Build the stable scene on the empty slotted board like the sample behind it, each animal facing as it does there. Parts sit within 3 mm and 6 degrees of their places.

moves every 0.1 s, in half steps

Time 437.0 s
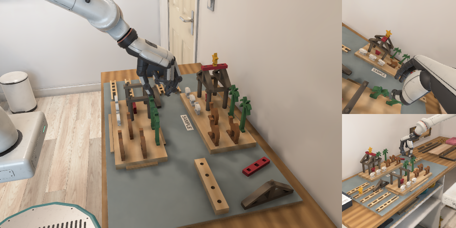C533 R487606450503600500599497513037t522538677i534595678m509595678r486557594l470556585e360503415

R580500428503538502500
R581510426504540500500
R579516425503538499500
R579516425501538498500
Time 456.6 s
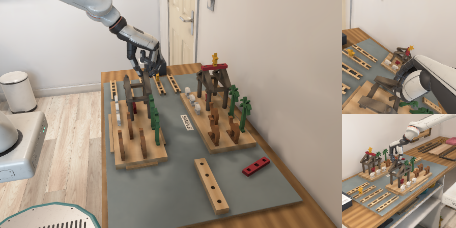C533 R469606488501600500597499525015t521548676i533584678m509584678r485560580l469559573e361503418

R499506497
R499506497
R499504497
R499504497
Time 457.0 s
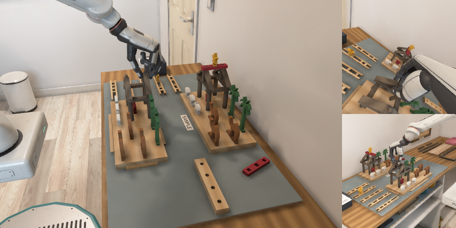C533 R470608488501600500597499526015t521548676i533584678m509584678r485560580l469559573e361503418

R498504499
R498504499
R499506497500498500500
R499508497
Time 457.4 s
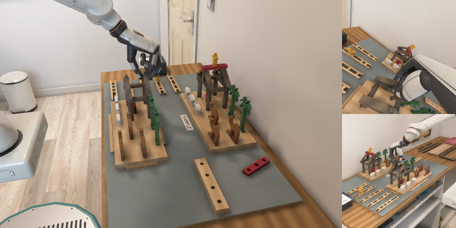C533 R469609488501600500597499526015t521548676i533584678m509584678r485560580l469559573e362503419

R499508497
hold
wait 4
R498500499
hold
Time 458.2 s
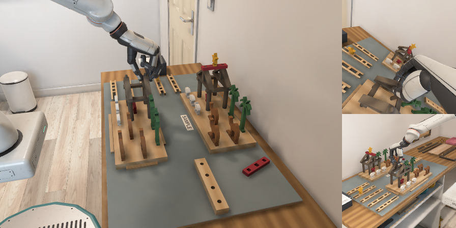C533 R469611488501600500596499526015t521548676i534584678m509584678r486561580l469559572e362503419

hold
Rt501512497i499493498m499493497r500501499
Rt500504499i500498499m500498499
Rt500499500i500501500m500501500r500499500
Rt500499500i500502500r500499500
Rt500498500i500502500m500502500
Rt500498500i500502500m500502500
Rt500494500i500506500m500507500r500500502l500499502
Rt500493500i500508500m500509500r500499502
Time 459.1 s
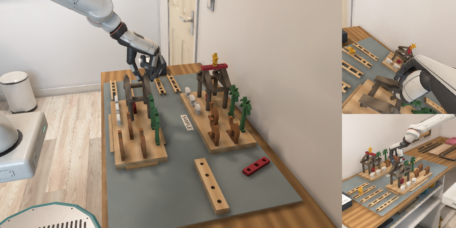C533 R469611488501600500596499526026t521542676i534590678m509590678r486560581l469558573e362503419

Ri500507500r500498508l501497507
Rr500499506l501499505
Rr500499505l501499503
Rr500500503l501498504
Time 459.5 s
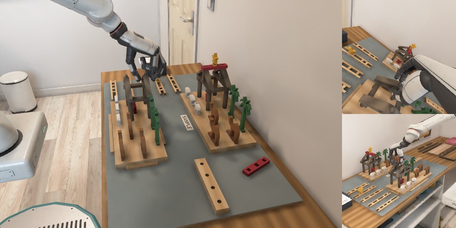C533 R469611488501600500596499526036t521538676i534595678m509595678r486558588l469557579e362503419

Rr500500503l501498504
Rr500500503
R499496497r500500503l501500502
R501482498r500500503l500501502
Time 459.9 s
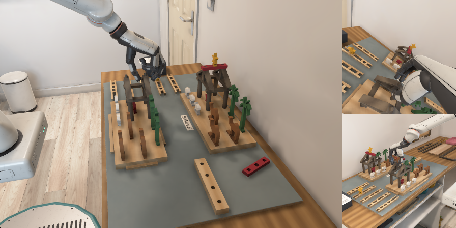C533 R469610488501600500596499526036t521538676i534595678m509595678r486558592l470555583e362503419

R506468494500502500500t500498500i500502500m500502500
R522460481500510500500r500499502
R541464464500516500500
R562482448500522500500
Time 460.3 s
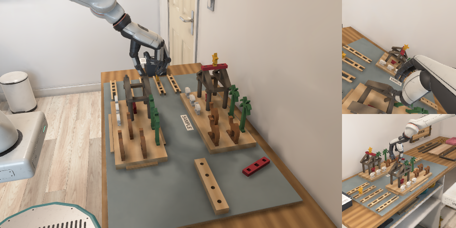C533 R476603483501600500598499518040t521536676i534597678m509597678r486557594l470555584e362503418

R573502436500526500500
R580516432500528500500
R580522432500530500500
R580524432498530499500
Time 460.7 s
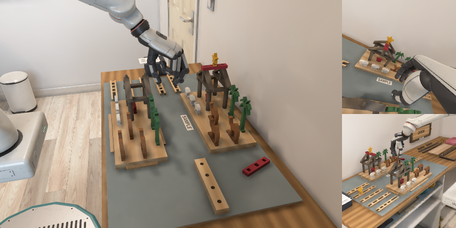C533 R493606469499600501600501496040t521536676i534597678m509597678r486557594l470555584e372505422

R579522434498528499500
R579522434499528497500
R578524431499528497500
R580522432497530498500
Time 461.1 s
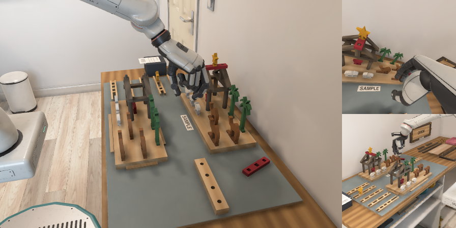C533 R511612455499600501597501476040t521536676i534597678m509597678r486557594l470555584e385509425

R579522434497530498500
R579524434499528497500
R579524434499528497500
R577524433499528497500
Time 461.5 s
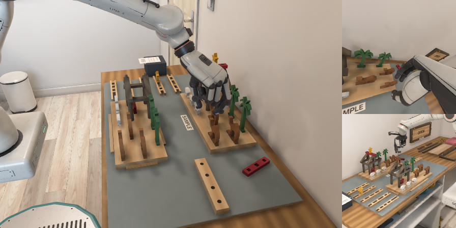C533 R528617441499600501589502455040t521536676i534597678m509597678r486557594l470555584e401517426

R576528435498528496500
R578532436498528496500
R578534436498528499500
R575536437498528499500
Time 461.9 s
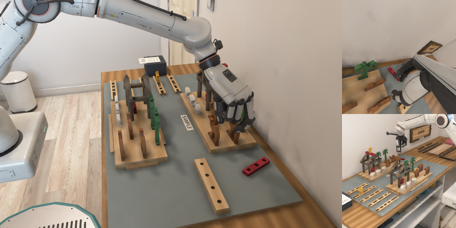C533 R545624427498600501578502437040t521536676i534597678m509597678r486557594l470555584e417530425

R574540438499528497500
R565544445498524496500
R561548449498522496500
R552554456499518497500
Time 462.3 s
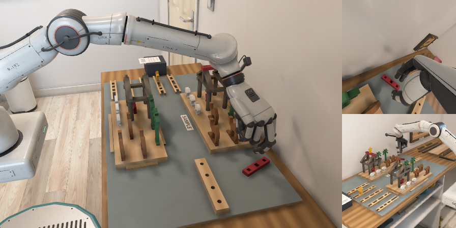C533 R560634415499600501565502424040t521536676i534597678m509597678r486557594l470555584e432550423

R543560465499514497500
R526552478499510497500
R513540489
R505520496498502499500
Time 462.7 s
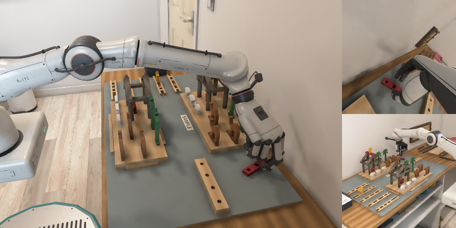C533 R565644411499600501560502420040t521536676i534597678m509597678r486557594l470555584e439567422

hold
hold
hold
hold
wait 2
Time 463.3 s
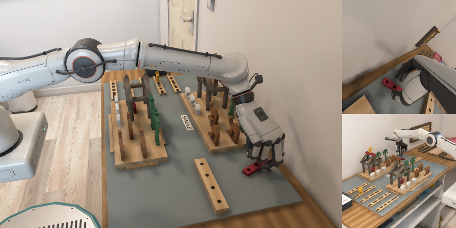C533 R565645411499600501560501420040t521536676i534597678m509597678r486557594l470555584e440569422

R496496502
hold
hold
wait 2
R496504500
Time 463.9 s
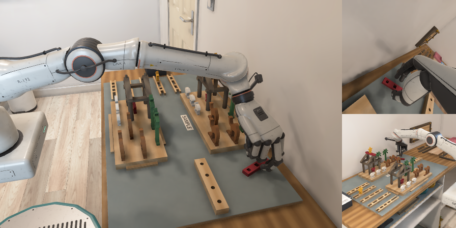C533 R565645412499600501560501420040t521536676i534597678m509597678r486557594l470555584e439568422

R496508500499500497500
R496508500
R496506500
R496510500
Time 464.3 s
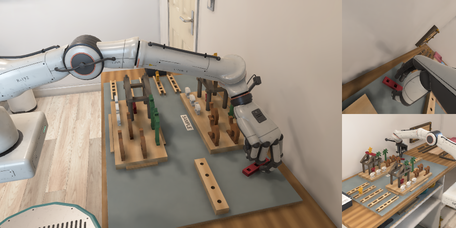C533 R565647412500600500560500420040t521536676i534597678m509597678r486557594l470555584e439567423

R497510501
R497508501
R497506501
R497504498
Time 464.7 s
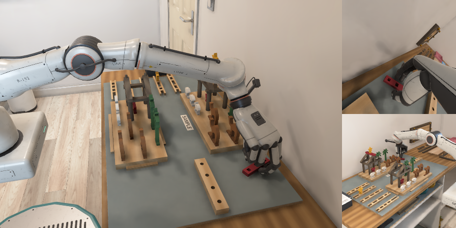C533 R565649412500600500560500420040t521536676i534597678m509597678r486557594l470555584e439567423

R498504499
R498502499
R497502501
R498498499t501500500
